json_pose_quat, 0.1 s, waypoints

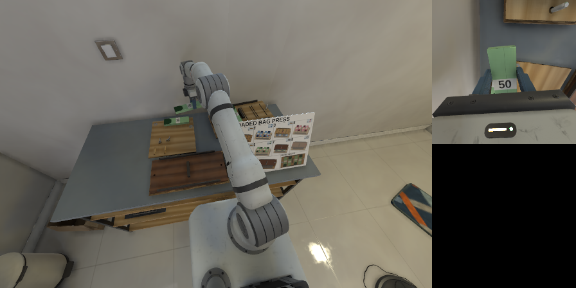R 774 142 150, 0 0 -100, -98 -21 -1, 49. Base. Head -10 53. Camera -3 137 755, 59 -11 -80, -18 -98 0
{"arm": {"position": [0.774, 0.142, 0.150], "rotation": [0.002, -0.779, 0.627, -0.002], "gripper": 0.049}, "base": [0.000, 0.000, 0.000], "head": [-0.178, 0.929]}

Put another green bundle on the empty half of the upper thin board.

{"arm": {"position": [0.769, 0.104, 0.149], "rotation": [0.002, -0.832, 0.555, -0.001], "gripper": 0.048}, "head": [-0.174, 0.927]}
